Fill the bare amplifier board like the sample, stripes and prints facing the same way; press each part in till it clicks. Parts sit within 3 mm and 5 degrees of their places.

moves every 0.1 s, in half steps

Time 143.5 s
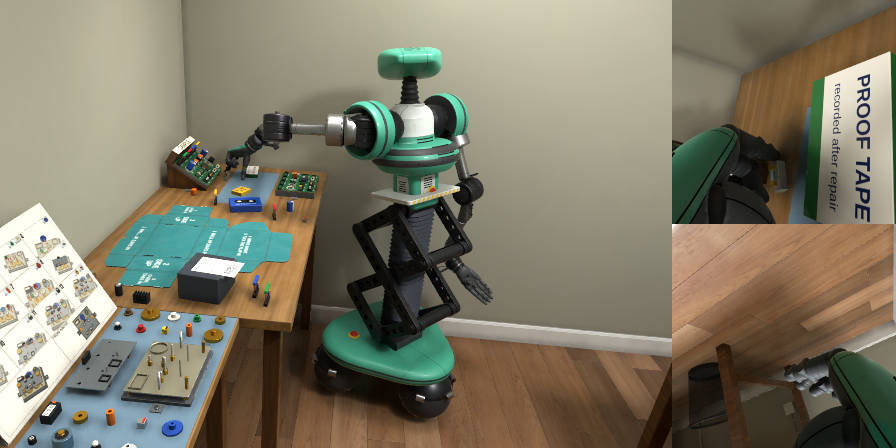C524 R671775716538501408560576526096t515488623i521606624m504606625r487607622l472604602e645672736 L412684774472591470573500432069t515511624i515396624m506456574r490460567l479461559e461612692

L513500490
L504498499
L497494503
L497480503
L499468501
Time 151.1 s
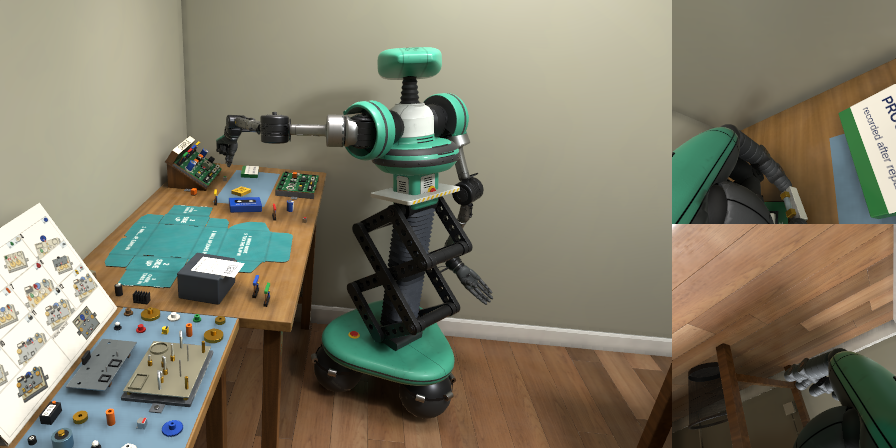C524 R671775716538501408560576526096t515488623i521606624m504606625r487607622l472604602e645672736 L405673777487599495537500407014t516473624i516433625m507456563r490459556l478459551e460611685

L506492489500498500500
L514480472500496500500r500498499
L523472443500494500500
L530472414500490500500
L530478394500488500500
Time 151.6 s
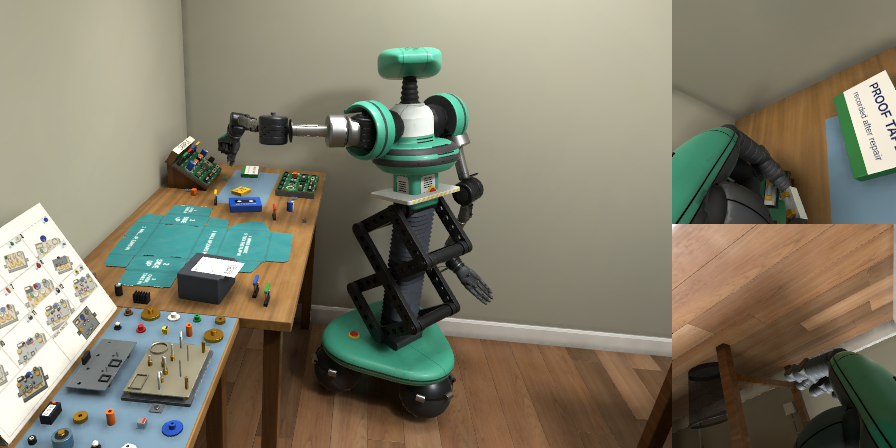C524 R671775716538501408560576526096t515488623i521606624m504606625r487607622l472604602e645672736 L408668767487599495540501409014t516473624i516433625m507455563r490457555l478458550e461609672

L525486384500486500500
L514492381499486499500
L501496380497486500500
L487502383497486500500
L473506385500484500500
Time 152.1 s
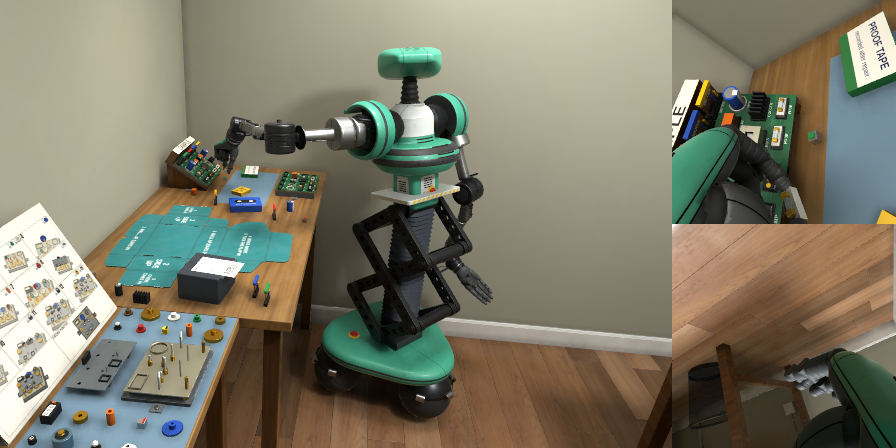C524 R671775716538501408560576526096t515488623i521606624m504606625r487607622l472604602e645672736 L410667735487599493552501415014t516473624i516433625m507455563r490457555l478458550e469608646

L458512390500484500500
L443514395500484500500
L432518404497486500500
L425524414497486500500
L422530422499488501500
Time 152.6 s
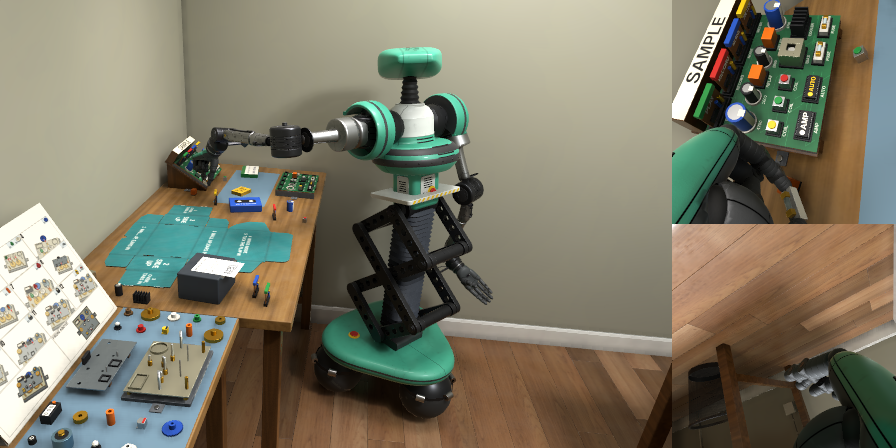C524 R671775716538501408560576526096t515488623i521606624m504606625r487607622l472604602e645672736 L394671711488599490563500422014t516473624i516433625m507455563r490457555l478458550e474608638

L424536435500490500500
L435536449500492500500
L455536469499494501500
L475528483500496503500
L490516493
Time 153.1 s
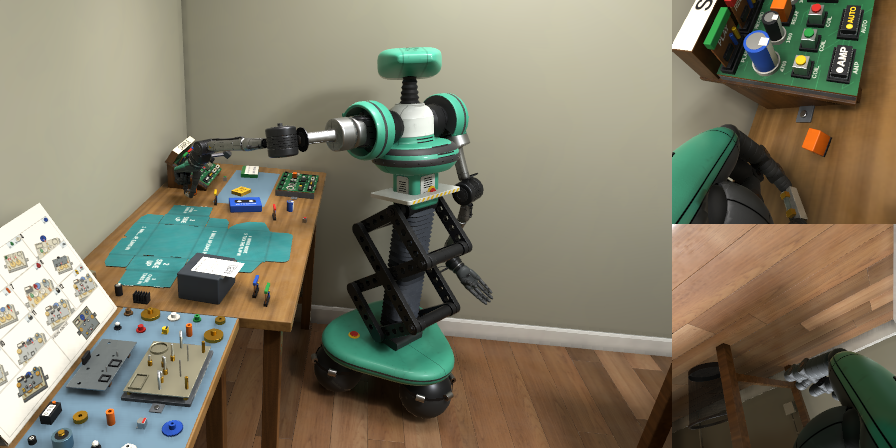C524 R671775716538501408560575526096t515488623i521606624m504606625r487607622l472604602e645672736 L382680702488599490567501426014t516473624i516433625m507455563r490457555l478458550e471610642

L497506497t502489497i501511497
hold
hold
hold
L501506501
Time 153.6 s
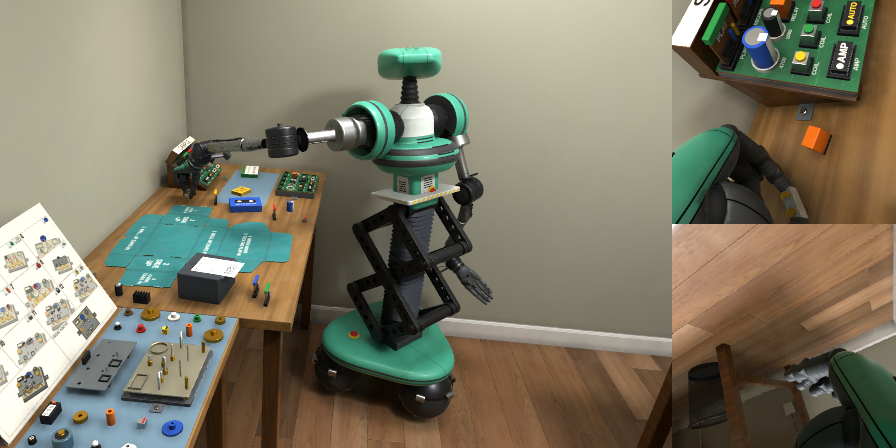C524 R671775716538501408560576526096t515488623i521606624m504606625r487607622l472604602e645672736 L382680702488599490567501426014t517473624i515433625m507455563r490457555l478458550e471610643

L501512501499502501500
L500514500
L500512500
L500510500
L501508501
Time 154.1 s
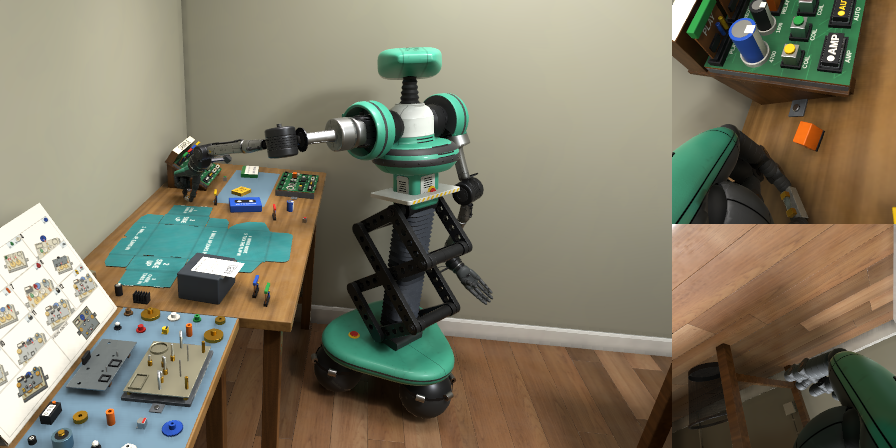C524 R671775716538501408560576526096t515488623i521606624m504606625r487607622l472604602e645672736 L382683702487599490566501425014t517473624i515433625m507455563r490457555l478458550e470611643

L500504500
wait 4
L500502500
Lt500489497
hold
hold
Lt500494499i501506499
Lt501500500i501500500
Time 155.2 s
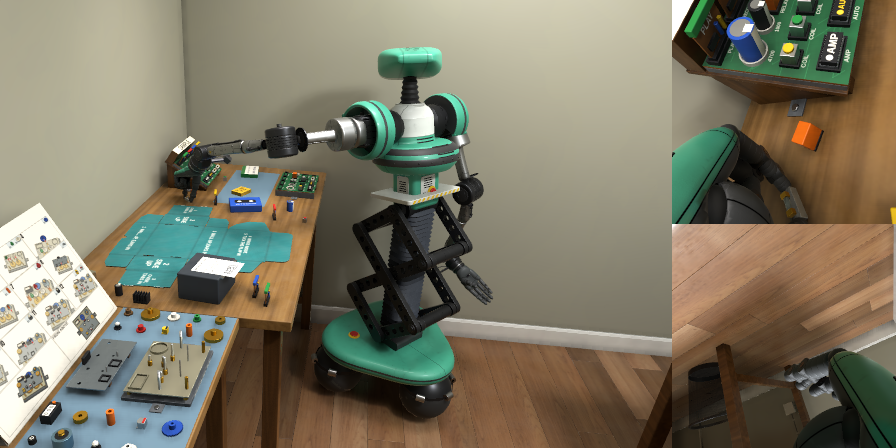C524 R671775716538501408560576526096t515488623i521606624m504606625r487607622l472604602e645672736 L382684702487599490567501425014t516473624i515433625m507455563r490457555l478458550e470611644

Lt500501500i500499500
Lt500502500i500498500
Lt500502500i500498500
Lt500503500i500497500
Lt500509500i500492500m500501504r500502504l501502502
Lt499510500i500491500m500501506l501502505
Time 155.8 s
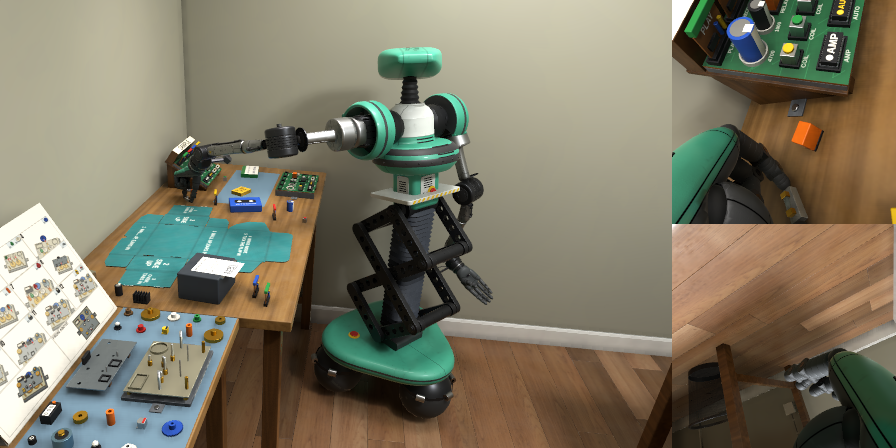C524 R671775716538501408560576526096t515488623i521606624m504606625r487607622l472604602e645672736 L382684702487599490566501425020t516477624i515428625m507456564r490457556l478459551e470611644

Lt499510500i500492500m500500507r500502507l500501504
Li500494500m500500506r500500504l499499504
L500498500t499503501m500500505r500500504l500501504
L501490501t500498500i500499500m499500504r500501504l501501504
L503474503t500493500i500505500r500501503
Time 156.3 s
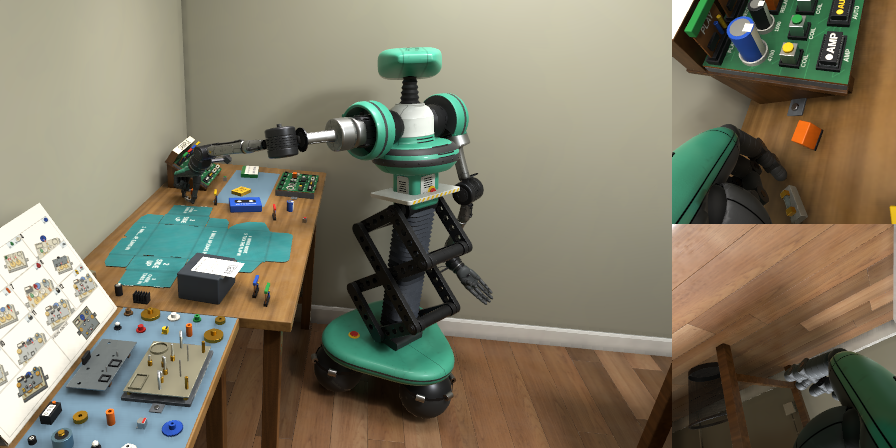C524 R671775716538501408560576526096t515488623i521606624m504606625r487607622l472604602e645672736 L382683702487599490567501425033t515487624i515420625m506456573r490459564l478461558e470611643

L504456504t501489499i501510499m500500498r500500499l501500499
L504438504t500499500i500501500m500500501r500500501l500500501
L504424504i500498500m500500501r500500501l500500501
L504436501
L501464501
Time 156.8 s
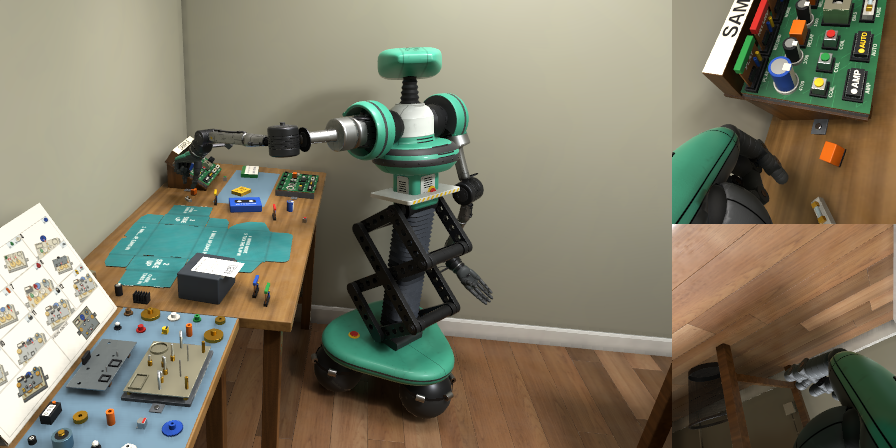C524 R671775716538501408560576526096t515488623i521606624m504606625r487607622l472604602e645672736 L383669703487599490566501425028t515482624i515423625m506456574r490460566l479461560e472608640

hold
hold
hold
hold
Lt500503501i500496501m500500504
Lt500511502i503486502m499498520
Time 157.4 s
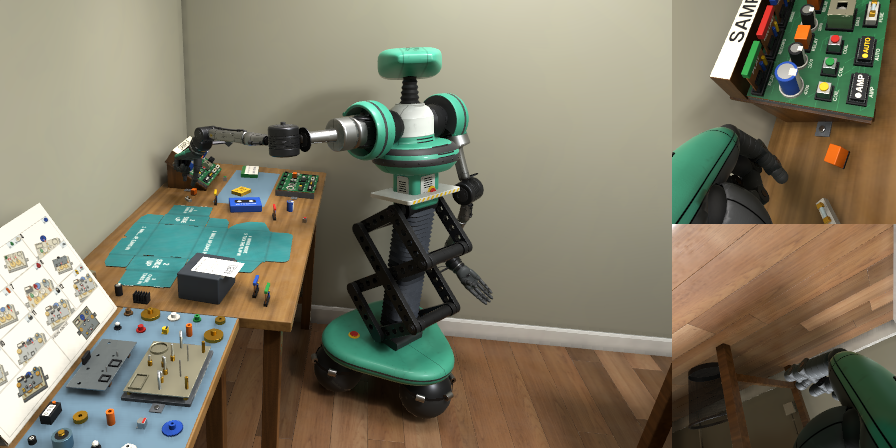C524 R671775716538501408560576526096t515488623i521606624m504606625r487607622l472604602e645672736 L383668703487599490566501425029t515484624i515422625m506456575r490460566l479461560e472608640

Lt500520501i504481501m499477542
Lt501520499i507478498m500445544
Lt501515498i504488498m501449527
Lt500510498i504494499m501467507
Li502497499m501484499
